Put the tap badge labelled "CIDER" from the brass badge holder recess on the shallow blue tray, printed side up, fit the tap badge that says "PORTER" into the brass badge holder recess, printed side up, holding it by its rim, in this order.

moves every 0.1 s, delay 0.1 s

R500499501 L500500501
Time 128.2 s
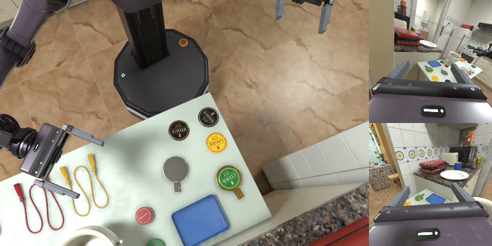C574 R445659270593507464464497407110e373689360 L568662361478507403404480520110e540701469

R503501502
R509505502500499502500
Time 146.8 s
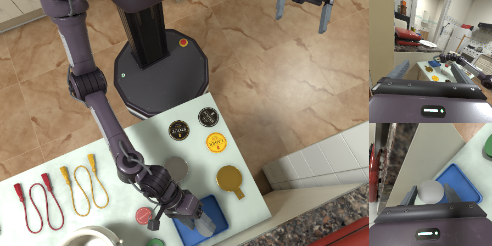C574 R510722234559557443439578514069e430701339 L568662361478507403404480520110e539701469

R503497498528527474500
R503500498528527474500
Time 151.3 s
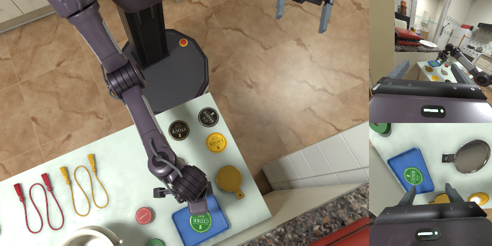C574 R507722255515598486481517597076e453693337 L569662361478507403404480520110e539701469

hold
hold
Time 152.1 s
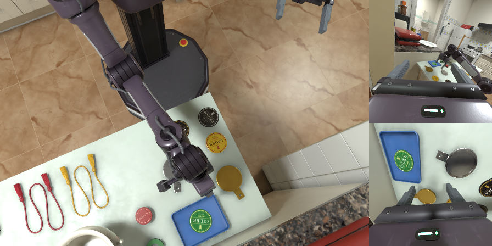C574 R509720273518597485434523572080e450702352 L569662361478507403404480520110e539701469

R504500552492459505500e490514532
R505502552492458505500e485513529
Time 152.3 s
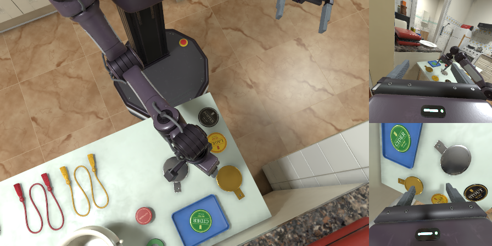C574 R510720285519597485415524547080e448705359 L569662361478507403404480520110e539701469

R505504552491457505500e485511529
R505506550491456505500e485509529
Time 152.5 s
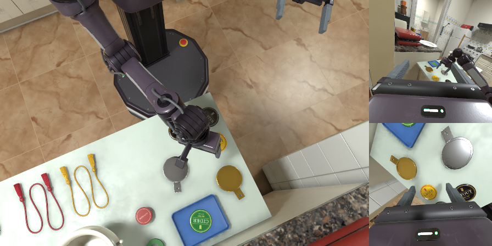C574 R511721296520597484404522516080e444708365 L569662361478507403404480520110e540701469

R505507547491455505500e485507526
R504508540490455505500
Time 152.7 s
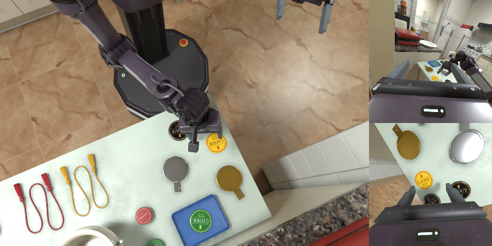C574 R513722307521596484403518481080e440710371 L569662361478507403404480520110e540701469

R504509533490457505500
R503509524492463504500
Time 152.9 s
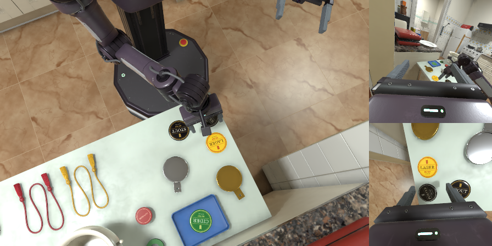C574 R514724315523596484415512449080e438710376 L569662361478507403404480520110e540701469

R502508516493470503500
R500506510495478502500
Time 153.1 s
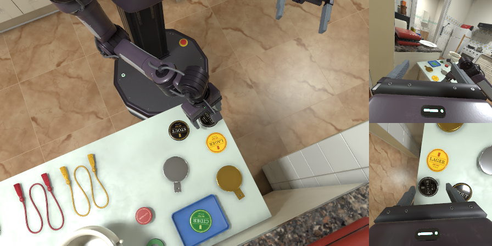C574 R515726319524596484431506428080e437711379 L569662361478507403404480520110e540701469

R499504506497486502500
R500502504498491501500
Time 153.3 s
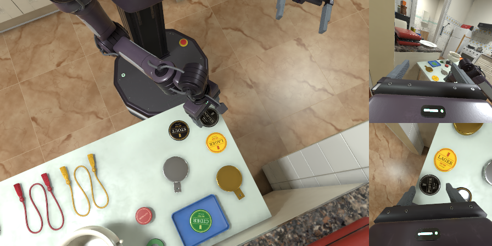C574 R515727321525596485443502418080e437711380 L569662361478507403404480520110e540701469

R500501502499495500500
R499500501500498500500
